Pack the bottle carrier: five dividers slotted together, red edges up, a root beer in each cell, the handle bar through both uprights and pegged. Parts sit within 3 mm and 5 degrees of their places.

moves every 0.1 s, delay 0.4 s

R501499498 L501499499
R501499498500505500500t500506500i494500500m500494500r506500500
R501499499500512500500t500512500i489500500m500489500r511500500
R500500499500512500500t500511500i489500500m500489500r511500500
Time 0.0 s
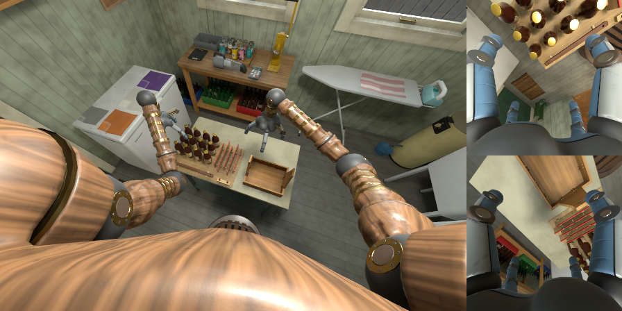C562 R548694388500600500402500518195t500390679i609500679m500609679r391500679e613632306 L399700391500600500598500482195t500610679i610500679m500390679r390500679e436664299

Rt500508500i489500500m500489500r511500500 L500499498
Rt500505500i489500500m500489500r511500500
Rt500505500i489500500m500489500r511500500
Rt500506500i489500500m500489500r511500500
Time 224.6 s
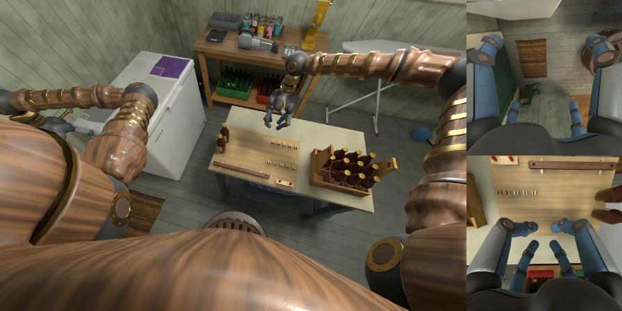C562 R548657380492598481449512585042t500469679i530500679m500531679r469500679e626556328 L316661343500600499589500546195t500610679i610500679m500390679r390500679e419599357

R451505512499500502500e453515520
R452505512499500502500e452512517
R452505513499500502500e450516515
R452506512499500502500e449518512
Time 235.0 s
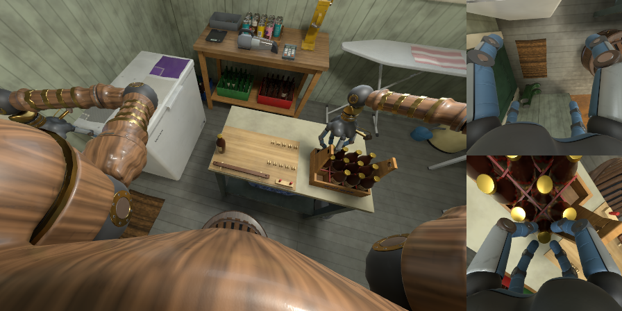C562 R631673359508597477403514522042t500469679i532500679m500531679r469500679e662560288 L316660343500600499589500546195t500610679i610500679m500390679r390500679e418599357

R472467501502507497500
R457485503503507496500
R449498504503507496500e483499529
R447504504502507497500e480502533
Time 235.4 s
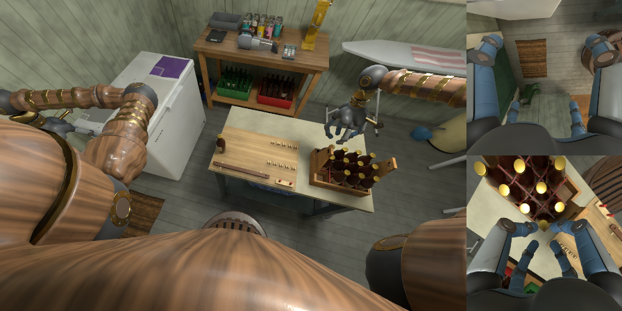C562 R629652360511597480406517531042t500469679i531500679m500531679r469500679e662545286 L316660343500600499589500546195t500610679i610500679m500390679r390500679e418599358

R447506504502506498500e479505533
R448506503503506498500e478506532
R448505502503506498500e476506532
R448505502503506498500e473507533
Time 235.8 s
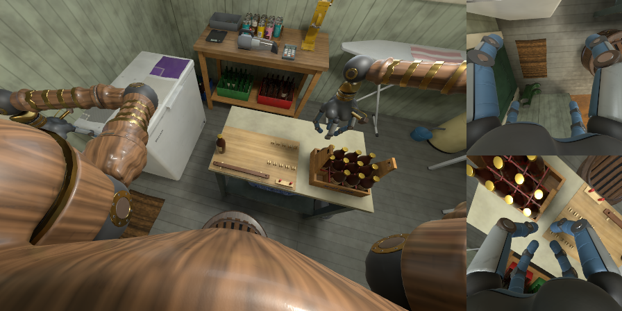C562 R608650362515597482412521542042t500469679i531500679m500531678r469500679e656543296 L316661343500600499589500546195t500610679i610500679m500390679r390500679e418599357

R448505503503506498500e470509534
R448505503503506498500e470509532
R449505504503506498500e465509533
R449506503503507498500e464509531
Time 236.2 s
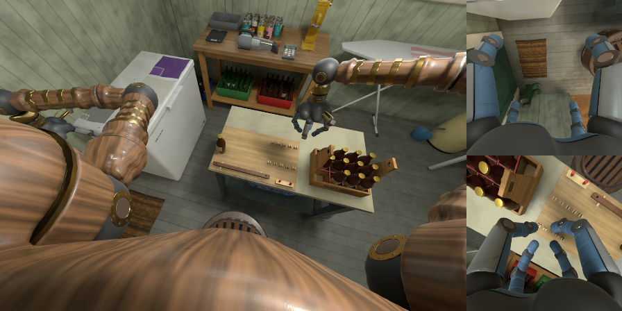C562 R584652364517597485417522551042t500469679i531500679m500531678r469500679e645544310 L316660343500600499589500546195t500610679i610500679m500390679r390500679e418599357

R448506503504507498500e463510529
R448505503504506498500e460509528
R449505503504505498500e457511527
R449505503504506498500e455511525
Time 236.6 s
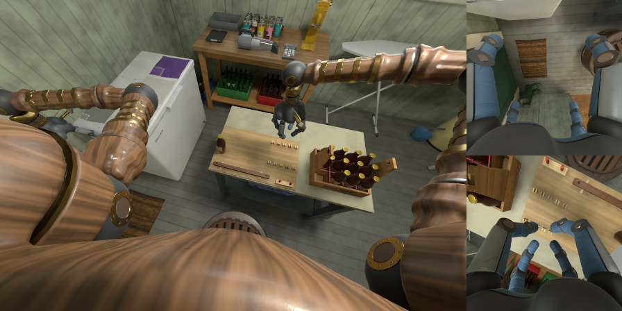C562 R561655366520597487423523560042t500469679i531500679m500531678r469500679e630547324 L316661343500600499589500546195t500610679i610500679m500390679r390500679e419599357

R449505503503506498500e453511523
R449505503504506498500e453510520
R448505503504506498500e450511518
R448505503504506498500e450511515
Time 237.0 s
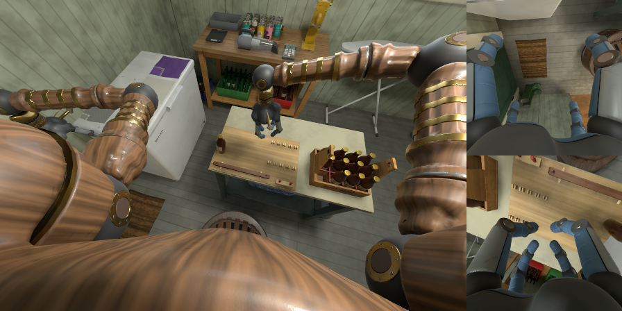C562 R538658367523597491431523568042t500469679i531500679m500531678r469500679e611551336 L317661343500600499589500546195t500610679i610500679m500390679r390500679e419599357

R449505503504506499500e450509512
R449505503505506499500e447511510
R449505503505506498500e446513507
R449506503504505498500e444512504
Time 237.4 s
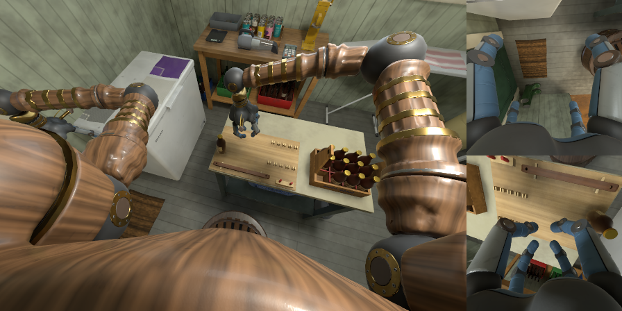C562 R514660369526596493439522576042t500469679i531500679m500531678r469500679e589555343 L317661343500600499589500546195t500610679i610500679m500390679r390500679e419599357

R452510503504505499500e447514501 Le499501500
R458514503504505499500e452515498
R477518500503503500500
R495517499502501501500
